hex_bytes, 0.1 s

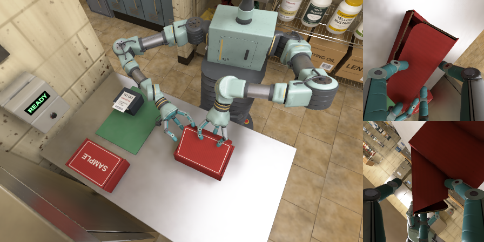R -44 836 403, 61 27 -75, 71 23 66, 97, tips 0 -58 147, 49 29 147, -48 27 147. L 74 805 358, -21 89 -42, 57 -23 -78, 71, tips 0 43 146, 38 -22 146, -38 -22 146. Base. Camera 985, -6 88 48, 100 7 0

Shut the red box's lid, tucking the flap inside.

8008008008008008002D58008008008008008008008008007FC806830818839801822800800800800800800800800800800800800
